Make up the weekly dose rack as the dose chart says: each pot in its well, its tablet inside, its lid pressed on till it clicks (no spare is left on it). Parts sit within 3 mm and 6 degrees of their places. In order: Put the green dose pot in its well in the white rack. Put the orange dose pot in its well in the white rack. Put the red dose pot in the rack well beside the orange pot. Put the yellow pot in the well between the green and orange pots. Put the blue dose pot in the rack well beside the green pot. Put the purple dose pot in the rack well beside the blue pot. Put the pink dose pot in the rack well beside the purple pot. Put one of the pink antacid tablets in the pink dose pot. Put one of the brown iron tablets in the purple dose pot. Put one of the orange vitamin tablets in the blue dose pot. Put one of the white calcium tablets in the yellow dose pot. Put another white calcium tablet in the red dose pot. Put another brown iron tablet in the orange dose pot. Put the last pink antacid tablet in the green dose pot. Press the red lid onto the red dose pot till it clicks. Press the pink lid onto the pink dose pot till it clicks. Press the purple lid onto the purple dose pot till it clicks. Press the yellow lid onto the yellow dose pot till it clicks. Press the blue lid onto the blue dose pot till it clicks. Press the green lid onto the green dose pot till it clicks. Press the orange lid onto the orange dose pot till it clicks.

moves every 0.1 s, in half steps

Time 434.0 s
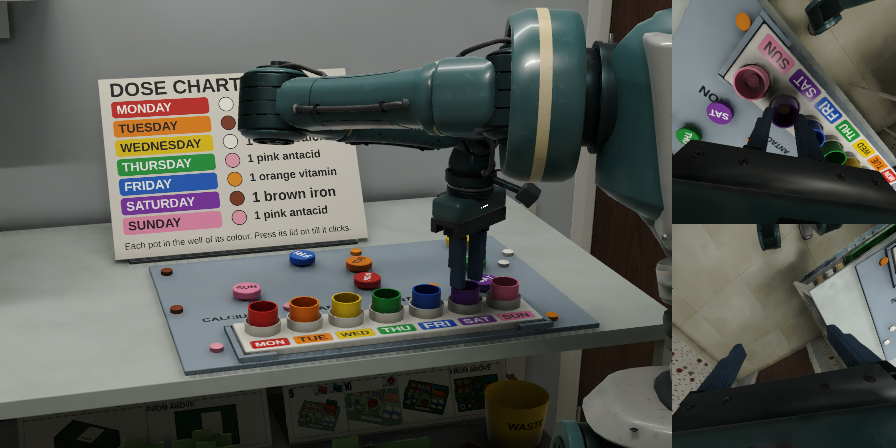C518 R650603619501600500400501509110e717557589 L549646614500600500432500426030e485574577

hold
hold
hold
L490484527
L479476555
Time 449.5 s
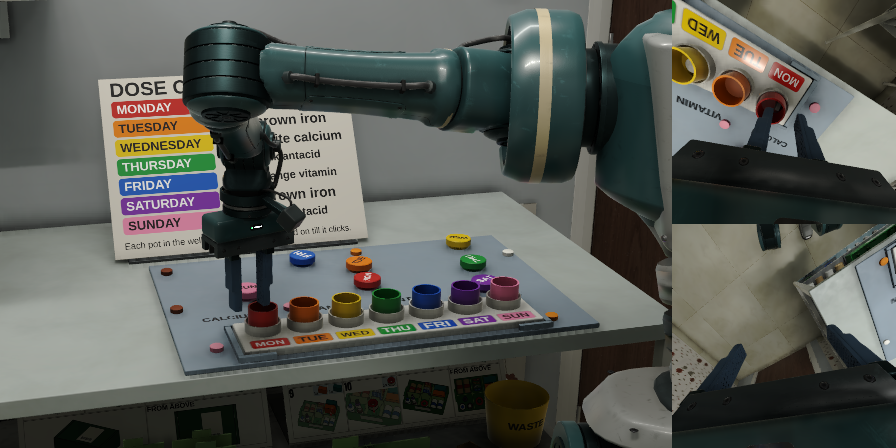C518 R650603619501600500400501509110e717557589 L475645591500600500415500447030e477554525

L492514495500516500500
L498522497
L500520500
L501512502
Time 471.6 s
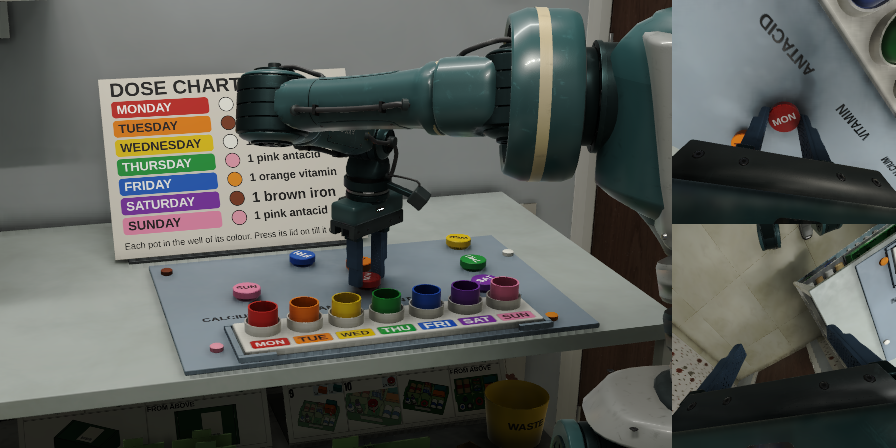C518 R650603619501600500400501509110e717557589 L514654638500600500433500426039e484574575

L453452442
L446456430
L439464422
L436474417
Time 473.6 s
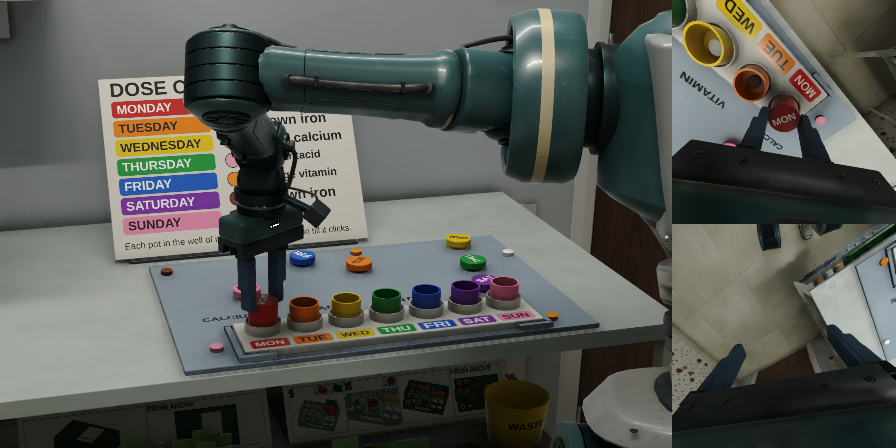C518 R650603618501600501400501509110e717557589 L479646593499600501433500426039e476556527

L501502497
L501488497
L501486497
L502490499
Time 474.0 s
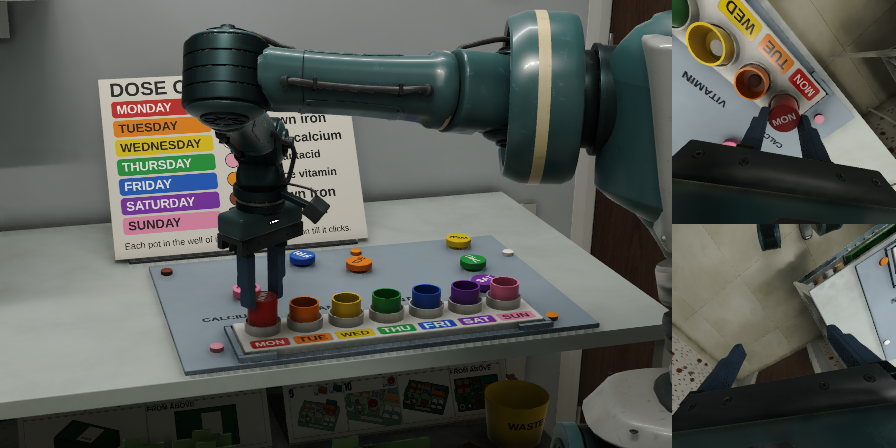C518 R650603619501600500400501509110e717557589 L479644593500600500433500426039e476555526

hold
hold
L500508500
L500514500499500498511
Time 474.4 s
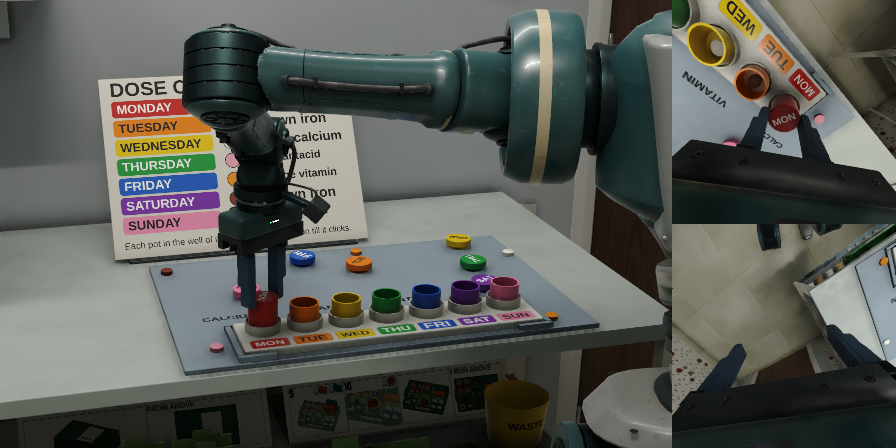C518 R650603619501600500400501509110e717557589 L479645593500600500433500426040e476555527

L499512498
hold
hold
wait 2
L498476508
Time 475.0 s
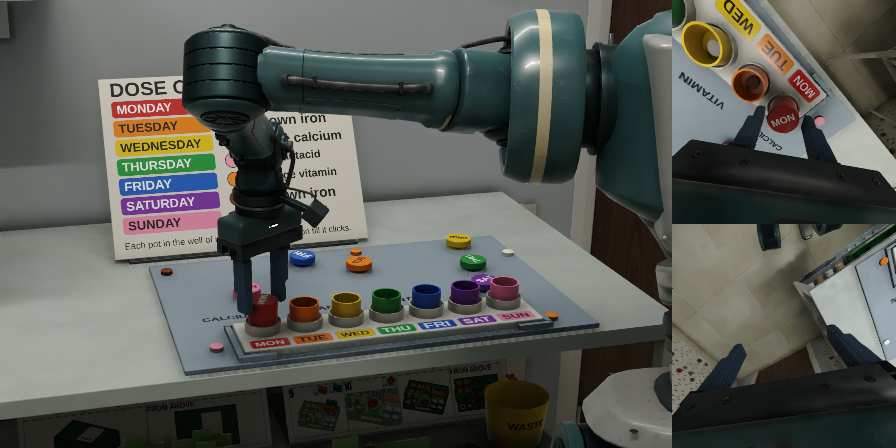C518 R650603619501600500400501509110e717557589 L479646593500600500433500426050e476555527

L496456521500500500505
L491466547
L483492573
L480516587
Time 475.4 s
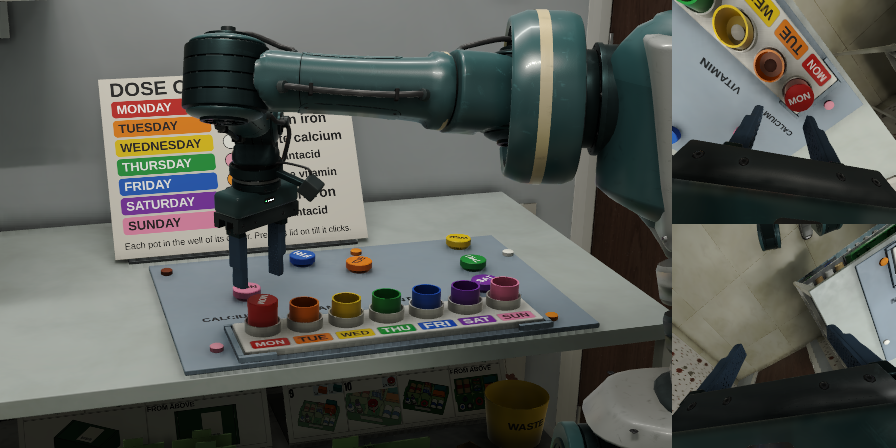C518 R650603619501600500400501509110e717557589 L477640603500600500433500426055e475558533

L482528586
L482534583
L481536581501500502500
L484534570
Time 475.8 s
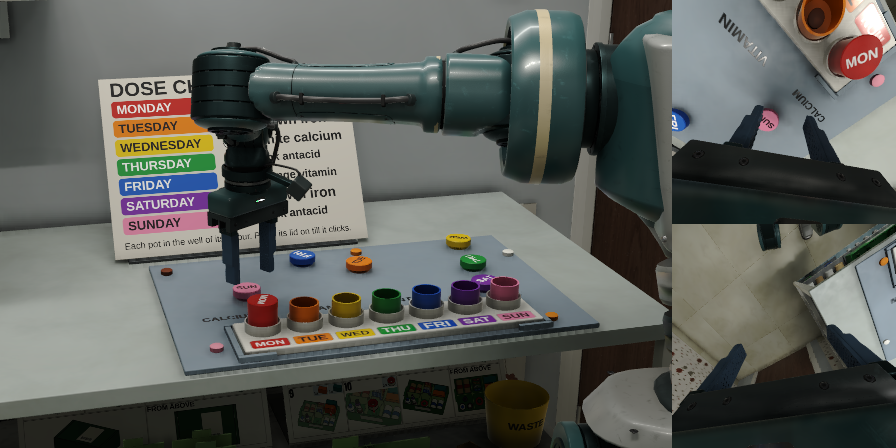C518 R650603619501600500400501509110e717557589 L473647621501600500433500426055e476565551

L488530554
L492518530
L497506511
hold
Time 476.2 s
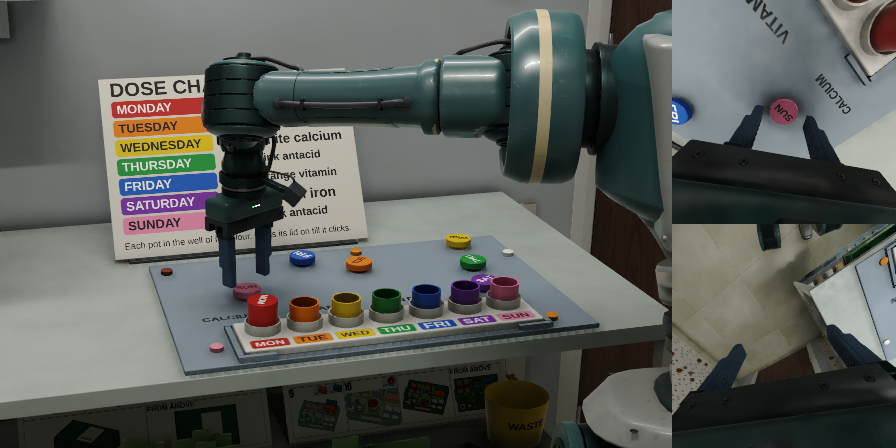C518 R650603619501600500400501509110e717557589 L471651628500600500433500426055e477568559

hold
L498514501e501496506
L498526501
L501524502
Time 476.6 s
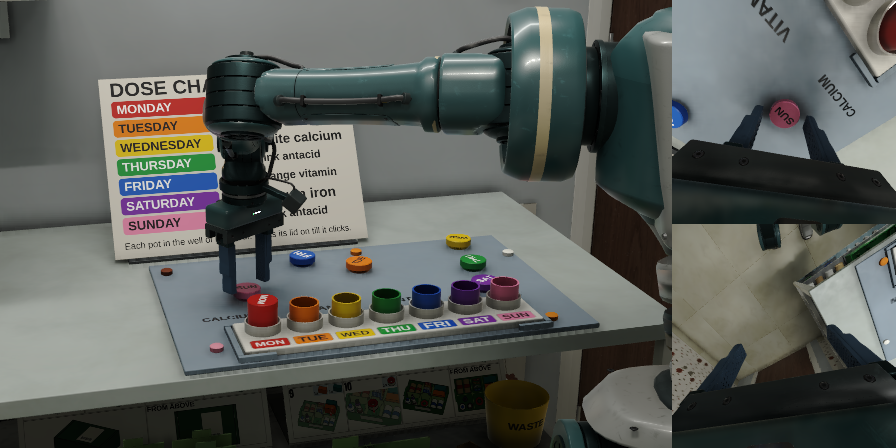C518 R650603619501600500400501509110e717557589 L471654628500600500433500426055e478568560

L499516498500500500478
hold
L500504500
hold
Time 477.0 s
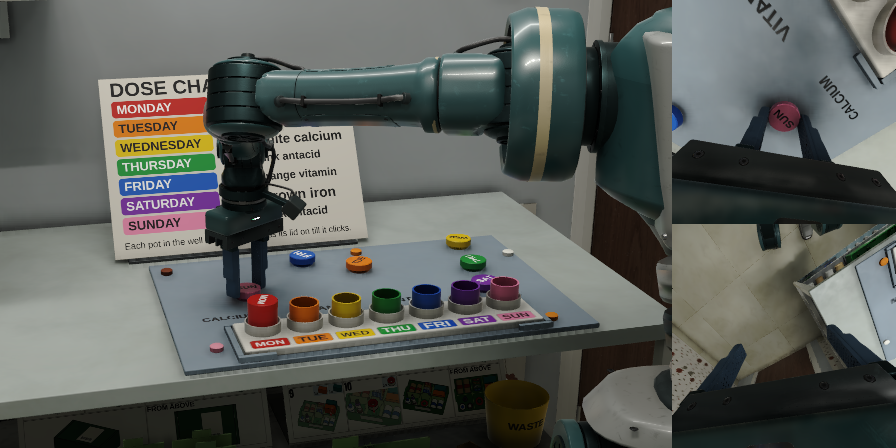C518 R650603619501600500400501509110e717557589 L471655628500600500433500426039e478569561

hold
hold
L500502500500500500493
L500502500500500500504
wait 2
L524486497
L551470492
L575462490
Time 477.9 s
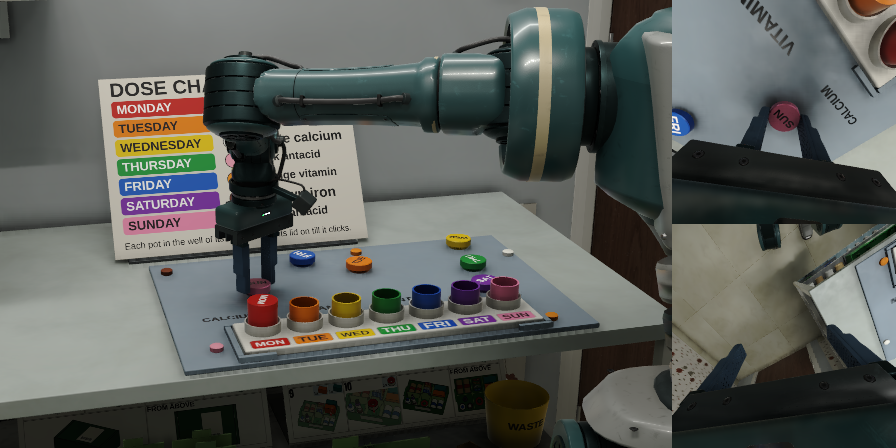C518 R650603619501600500400501509110e717557589 L474653628500600500433500426039e477568559

L592466489
L600474489
L604480487
L605484488
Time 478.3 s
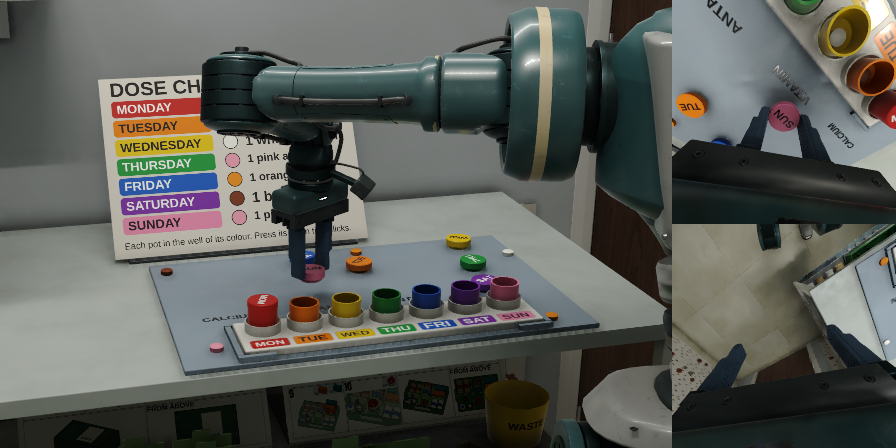C518 R650603619501600500400501509110e717557589 L494647626499600501433500426039e477567557

L605484488
L604484487
L604484487
L604484487e515506545
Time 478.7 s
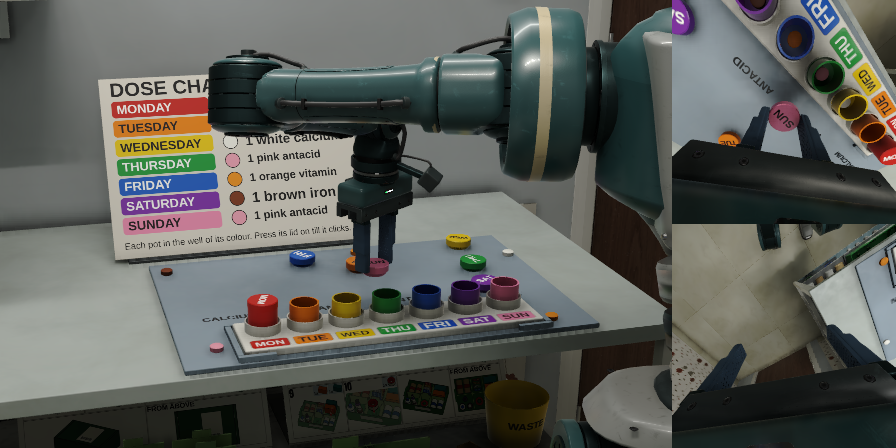C518 R650603619501600500400501509110e717557589 L520643623500600501433500426039e479569563

L604484487
L604482487
L604486487
L605494488
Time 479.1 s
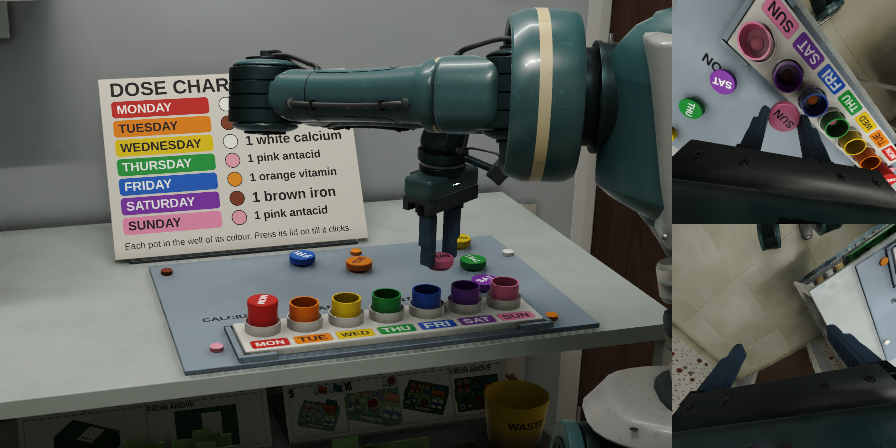C518 R650603619501600500400501509110e717557589 L542639620499600500433500426039e484571575

L602504488
L589514489e547520563
L569520491e542516550
L537514496
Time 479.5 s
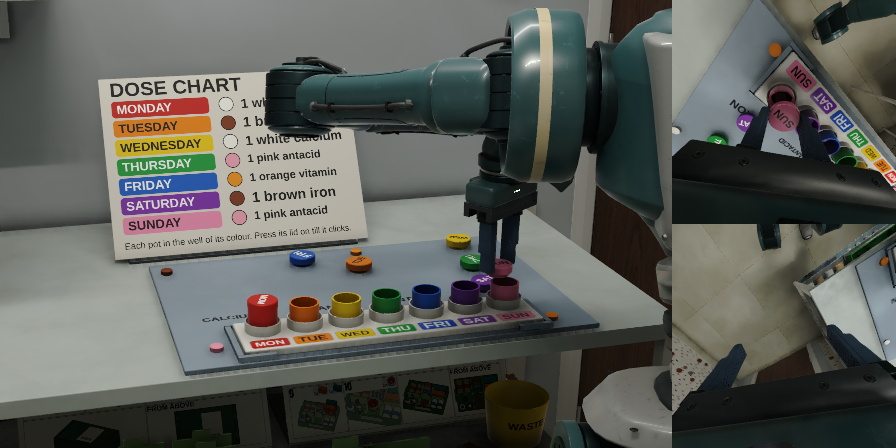C518 R650603619501600500400501509110e717557589 L561642618499600500433500426039e494575589

hold
hold
L500500500
L500502500
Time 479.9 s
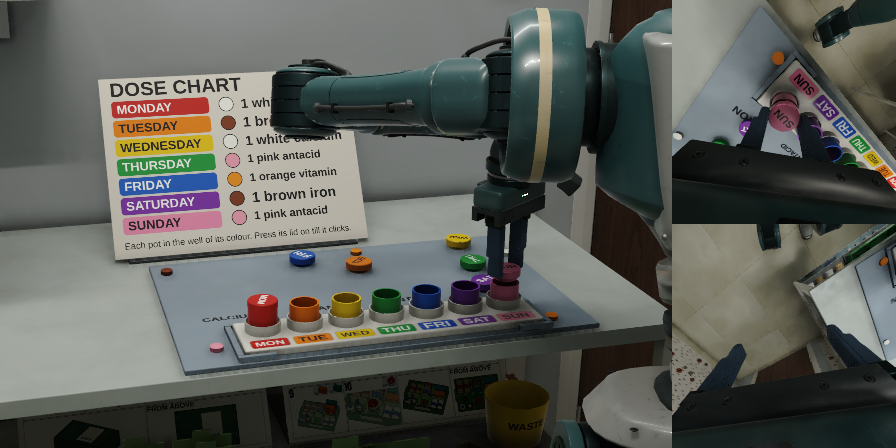C518 R650603619501600500400501509110e717557589 L563643618500600500433500426039e495576590

L500510500
L498518501
L500522500
L500524500
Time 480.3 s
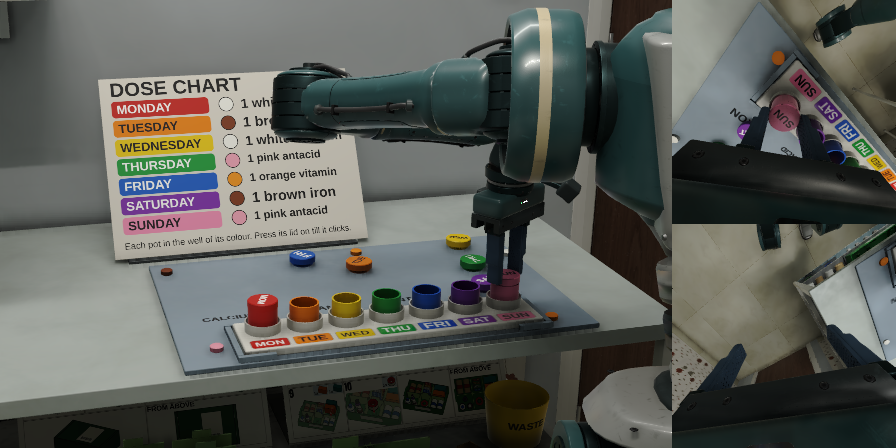C518 R650603619501600500400501509110e717557589 L563645618500600501433500426039e495577590

L499520498
L500516500
L499502498
L499488498
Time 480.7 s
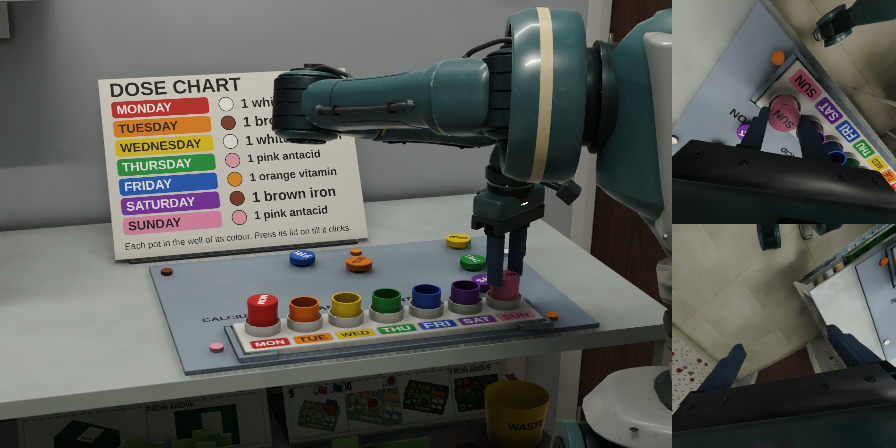C518 R650603619501600500400501509110e717557589 L563646618500600501433500426039e495577590

L500486500
L500490500
hold
hold
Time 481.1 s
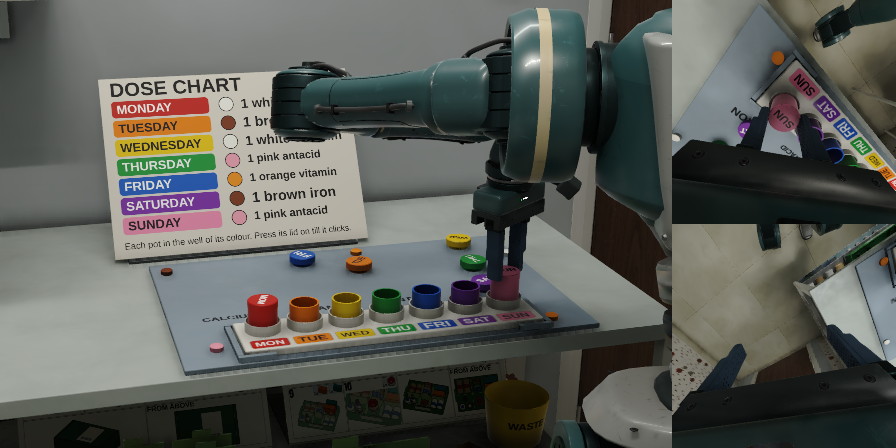C518 R650603619501600500400501509110e717557589 L563644618500600500433500426039e495577589

L500508500
L500516500500500500511
hold
hold
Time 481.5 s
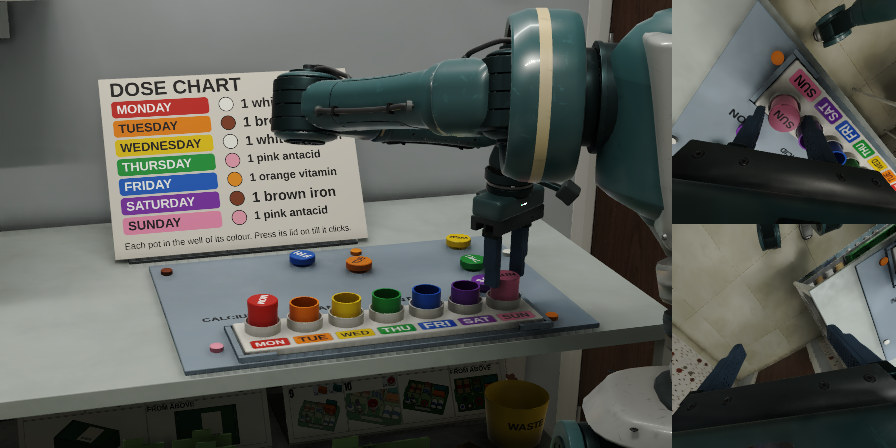C518 R650603619501600500400501509110e717557589 L563646618500600500433500426050e495577589

hold
hold
hold
L500476504
L498456513500500500505
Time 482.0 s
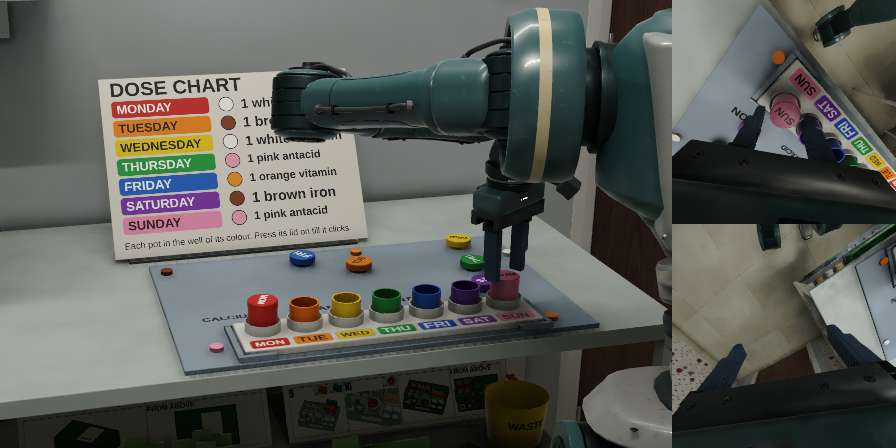C518 R650603619501600500400501509110e717557589 L563642619500600500433500426052e495577589

L492466542
L485492572
L485520584
L488538577
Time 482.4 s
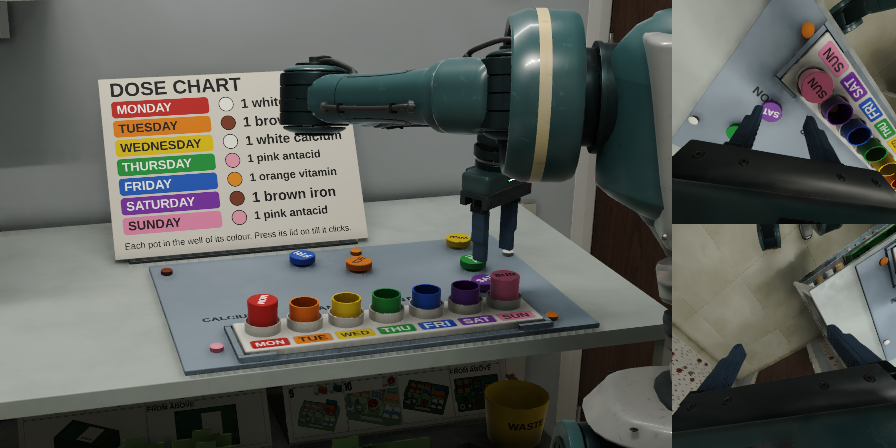C518 R650603619501600500400501509110e717557589 L560642633500600500433500426055e497576592

L491552552
L494552529
L497534511
hold
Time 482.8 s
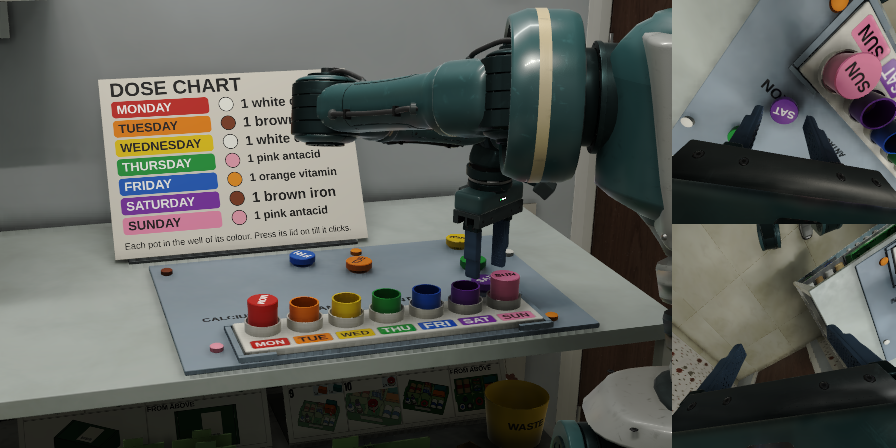C518 R650603619501600500400501509110e717557589 L559651639500600500433500426055e501579595

L500502500
hold
L500502500
L500514500
L502524499e505502504
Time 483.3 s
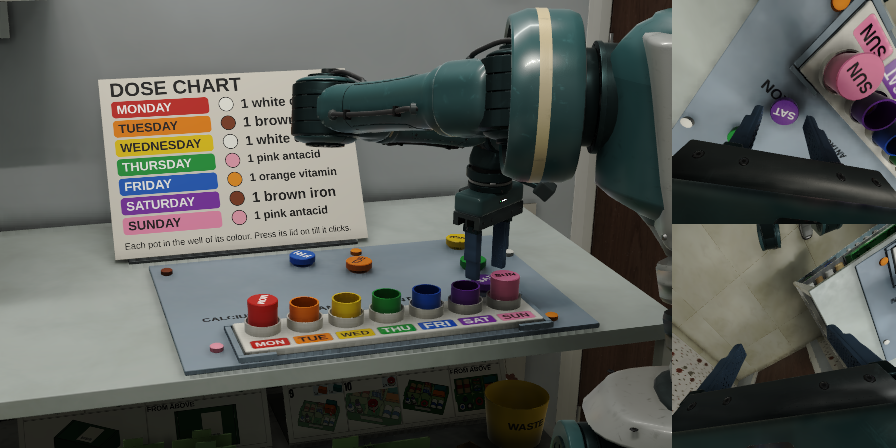C518 R650603619501600500400501509110e717557589 L559652639500600500433500426055e501580595

L502522499
L500514500500500500478
L500508500
L500504500
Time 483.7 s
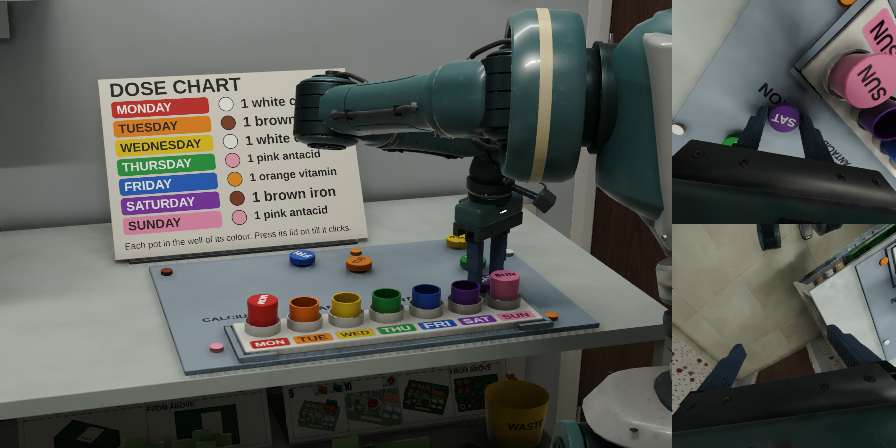C518 R650603619501600500400501509110e717557589 L559656639500600500433500426040e501581595

L500502500
hold
L500502500500500500493
L500502500500500500504
L499498498
L494476487
L488448472
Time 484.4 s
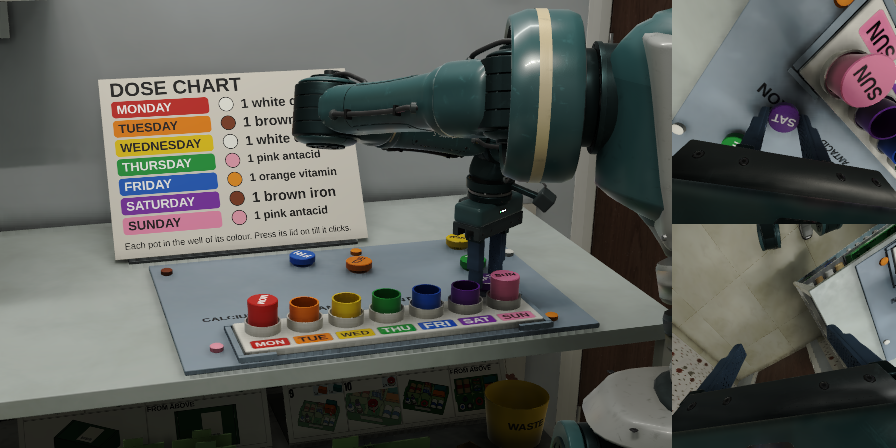C518 R650603619501600500400501509110e717557589 L559655638500600500433500426039e500580595

L481426457
L476420444
L469440430
L465472418
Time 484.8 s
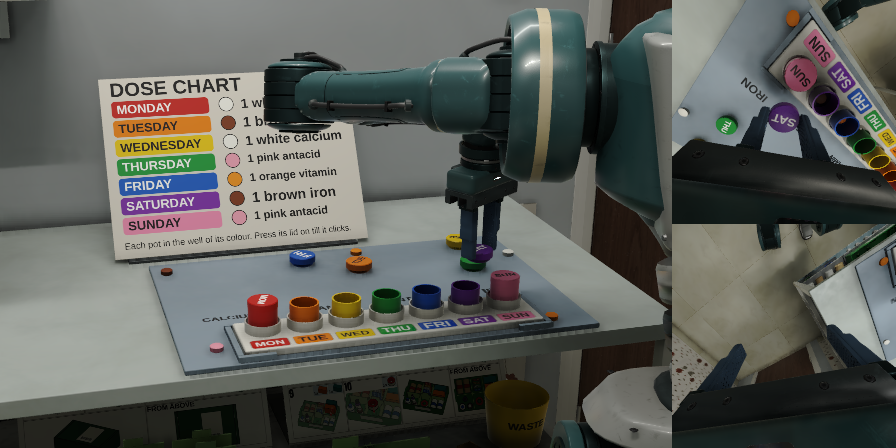C518 R650603619501600500400501509110e717557589 L554639626500600501433500426039e491573586

L468508428
L477532446
L489528469
hold
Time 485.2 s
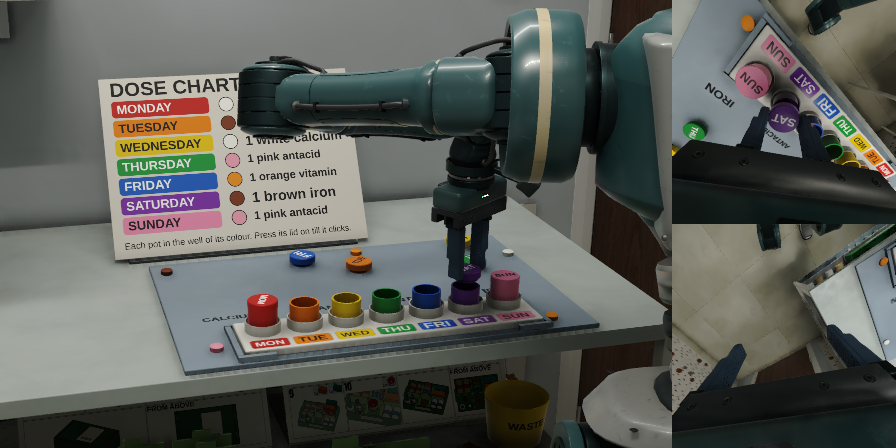C518 R650603619501600500400501509110e717557589 L549642614500600500433500426039e485573577

hold
hold
L500512500
L500522500
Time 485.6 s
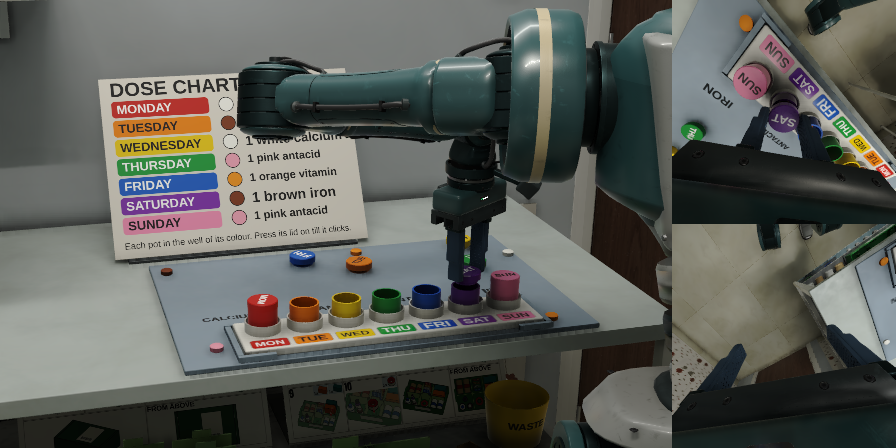C518 R650603619501600500400501509110e717557589 L549643614500600500433500426039e485573577

L500524500
L500522500
L499520498
L500516500
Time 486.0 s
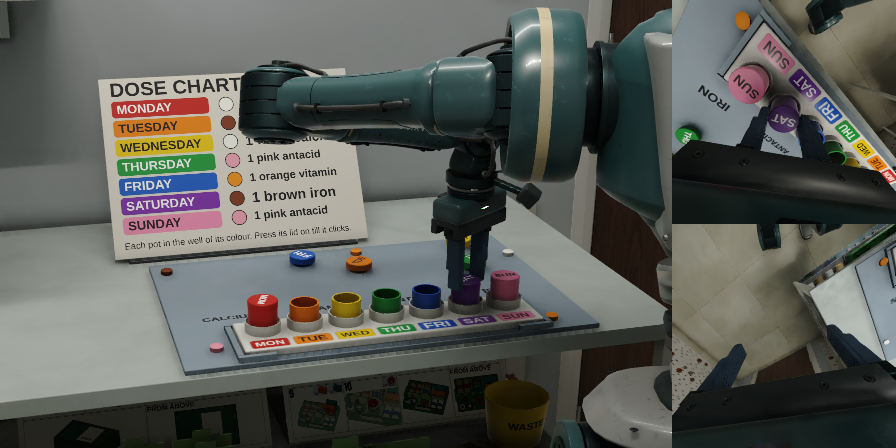C518 R650603618501600501400501509110e717557589 L549646614499600501433500426039e486574577

L499502498
L499488498
L499486498
hold
